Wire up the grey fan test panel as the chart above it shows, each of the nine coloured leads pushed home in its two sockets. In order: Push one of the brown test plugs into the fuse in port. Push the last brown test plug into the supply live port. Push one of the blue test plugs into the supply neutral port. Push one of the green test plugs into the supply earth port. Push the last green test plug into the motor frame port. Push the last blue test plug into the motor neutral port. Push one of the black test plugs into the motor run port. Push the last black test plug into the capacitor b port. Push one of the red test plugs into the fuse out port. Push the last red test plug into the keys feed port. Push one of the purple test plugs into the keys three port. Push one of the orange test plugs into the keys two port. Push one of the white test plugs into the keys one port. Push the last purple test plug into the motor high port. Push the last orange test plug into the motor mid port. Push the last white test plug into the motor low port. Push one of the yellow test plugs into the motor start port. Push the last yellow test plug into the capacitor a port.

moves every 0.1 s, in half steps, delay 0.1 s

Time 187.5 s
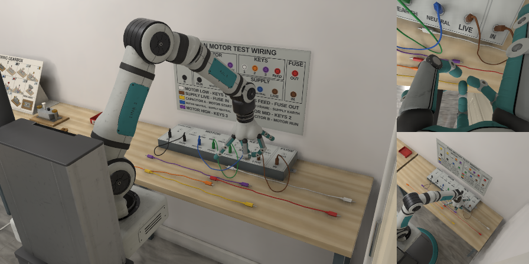C527 R542671529511599502526499403016t500484633i613464629m509513633r490513633l387464629e471552475

R577508434503546507500
R577506434501546506500
R576506435501544506500
R576506435501544506500
R576506435501546506500
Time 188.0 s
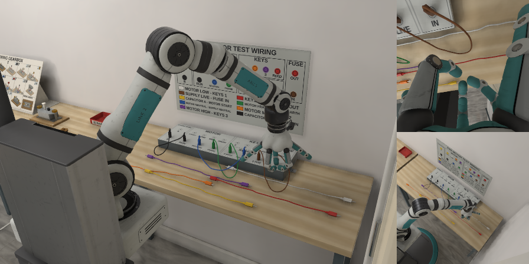C527 R564673511504600501483502401016t500484633i613464629m509513633r490513633l387464629e484558472

R576508435499544504500
R574520437501538503500
R573532439501530503500
R567546441499518502500
R559556448498508499500
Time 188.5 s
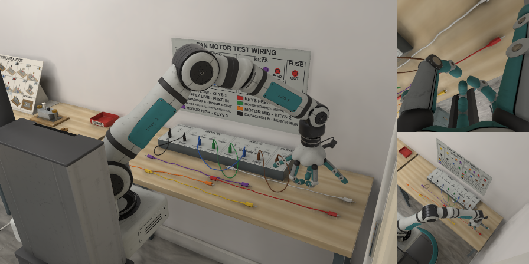C527 R584679494499600501450500413016t500484633i613464629m509513633r490513633l387464629e500571467

R543548462
R527532475
R512514489
hold
hold
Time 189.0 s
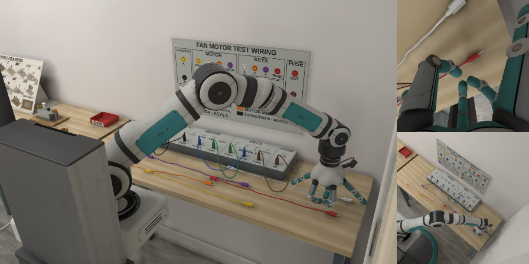C527 R593689487500600500448500414016t500484633i613464629m509513633r490513633l387464629e506578466

hold
hold
hold
R494498501
hold
hold
